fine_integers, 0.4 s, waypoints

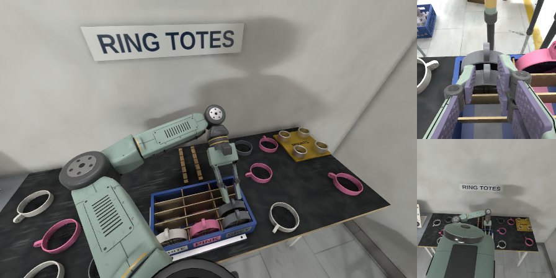R 471 -143 124, -80 -4 -60, -2 100 -4, 26. Base. Head -13 40. Camera 239 -19 553, 75 -17 -64, -22 -97 0
47057,-14266,12435,-67,-22145,589,2567,0,0,0,-2262,6994

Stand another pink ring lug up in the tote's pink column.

47546,-18264,16223,447,-22511,710,2568,-3,-20,-1,-2262,6994
